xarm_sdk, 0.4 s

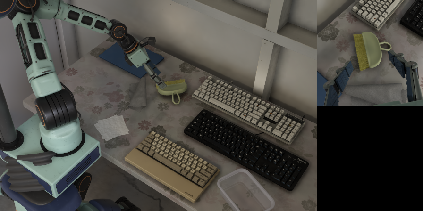R 523 -33 74, 32 -47 -82, -63 -75 18, 94. Base. Camera -599 -873 1332, 56 42 -71, 60 -80 0
arm.set_servo_cartesian([523.2, -33.0, 73.9, 167.4, -32.4, -33.2])
arm.set_gripper_position(580)
base.move(0.0, 0.0, 0.0)

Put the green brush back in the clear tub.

arm.set_servo_cartesian([533.9, -46.7, 51.2, 167.4, -32.3, -33.1])
base.move(-0.1, -0.2, 0.0)
